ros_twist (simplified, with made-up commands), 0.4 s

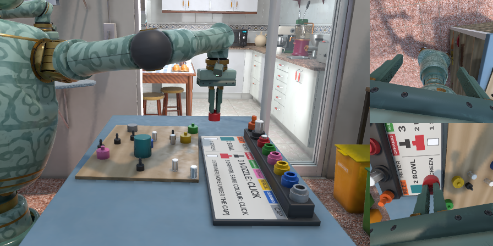R 287 -628 138, 1 1 -100, -48 87 1, 9. L 440 130 231, 0 0 -100, 0 -100 0, 110. Base. Camera -651 -842 384, 91 30 -30, 32 -95 1

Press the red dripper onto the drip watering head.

right_twist: {linear: {x: -0.042, y: -0.221, z: 0.025}, angular: {x: -0.01, y: -0.01, z: -0.73}}
right_gripper: {position: 0.000}
left_twist: {linear: {x: 0.000, y: 0.000, z: 0.000}, angular: {x: 0.00, y: 0.00, z: 0.00}}
left_gripper: {position: 0.110}
cmd_vel: {linear: {x: 0.000, y: 0.000}, angular: {z: 0.000}}
